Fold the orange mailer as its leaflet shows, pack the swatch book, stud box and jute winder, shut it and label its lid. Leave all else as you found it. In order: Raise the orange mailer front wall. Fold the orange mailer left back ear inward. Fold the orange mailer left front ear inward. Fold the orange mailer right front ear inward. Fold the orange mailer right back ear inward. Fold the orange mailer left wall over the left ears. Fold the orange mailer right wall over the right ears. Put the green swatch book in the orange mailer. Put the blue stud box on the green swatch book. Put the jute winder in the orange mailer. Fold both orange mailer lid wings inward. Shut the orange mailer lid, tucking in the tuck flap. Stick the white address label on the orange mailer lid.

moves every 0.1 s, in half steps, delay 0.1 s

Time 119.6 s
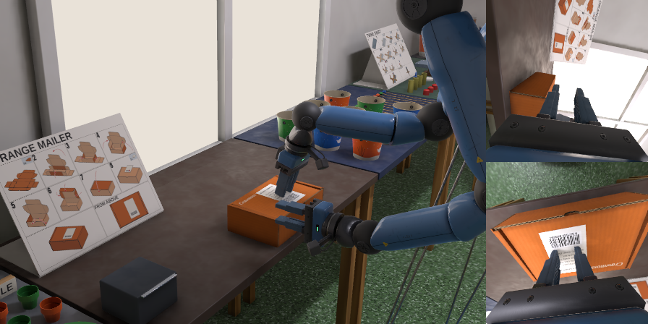C522 R531669610479597514444500417030e625615594 L523660564418502557498400501030e618611487

R519518489
R504518498
hold
hold
hold
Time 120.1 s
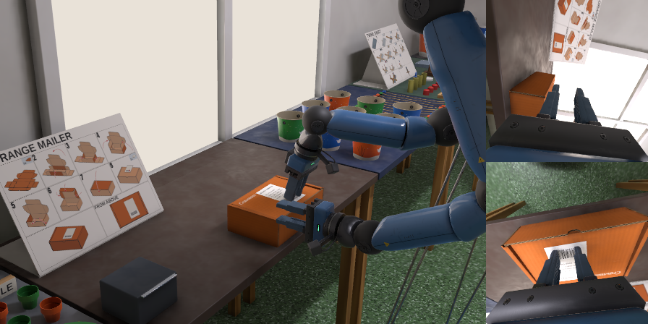C522 R535671607478597515444500417030e627616594 L523660564418502557499400501030e618611487

hold
R512462512506484504530 L498486501500500500530
R529418524511466510500 L498472501
R552420549515460513500 L500464500
R573452572515460513500 L502464499
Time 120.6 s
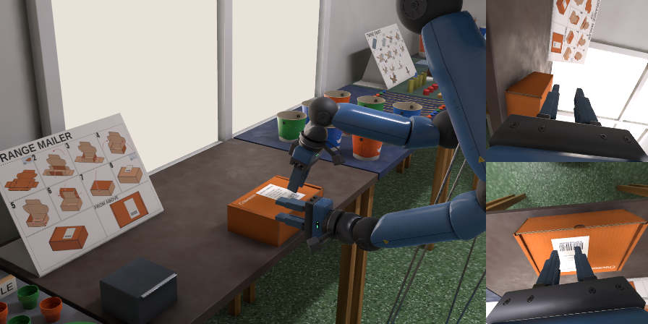C522 R539660611471595516458503409038e637620594 L523656564418502557499400501040e620610485

R583472587515458513500 L502464499
R584482589517458512500 L502466499
R580486586516460510500 L500468500
R571488577513466509500 L498472501
R545492549510478507500 L497482499
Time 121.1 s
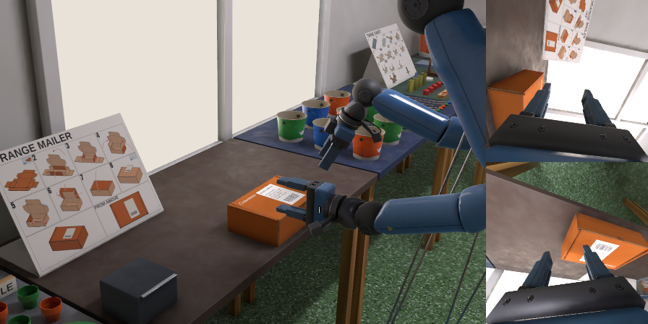C522 R562653633456588514494513401060e660624594 L523647564418502557499400501060e623607483

R518496520505490502500 L499492498
R505500506
R501500502 L500500500
hold
hold
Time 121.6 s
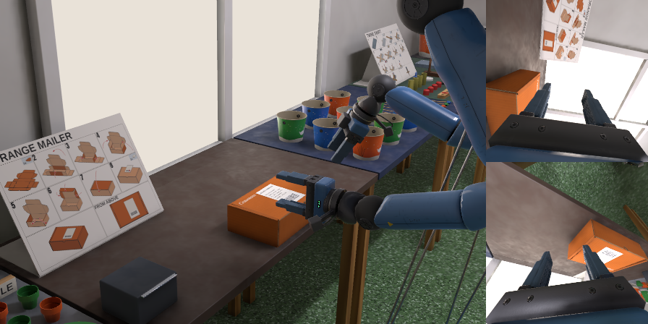C522 R566653638453587514501516401060e661624593 L523645564418502557499400501060e623607483

hold
hold
hold
L501500502
hold
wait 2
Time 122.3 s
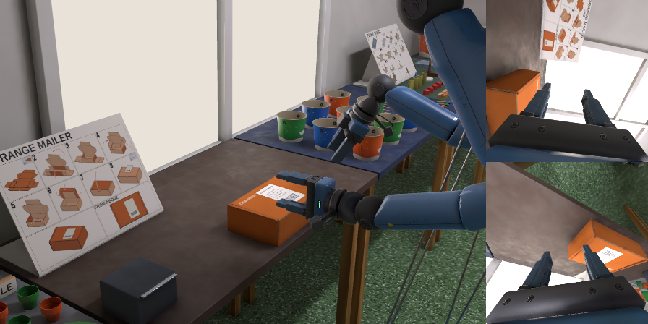C522 R566653638453587514501516401060e661624593 L523645564418502557499400501060e622607482

hold
R500500500
hold
hold
hold
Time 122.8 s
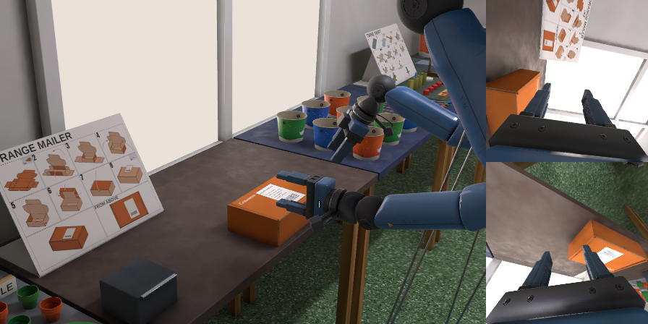C522 R566653638453587514501516401060e661624593 L523645564418502557499400501060e622607482

hold
hold
hold
hold
hold
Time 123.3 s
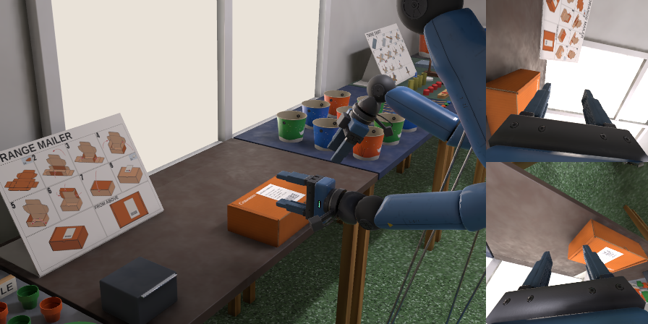C522 R566653638453587514501516401060e661624593 L523645564418502557499400501060e622607482

done
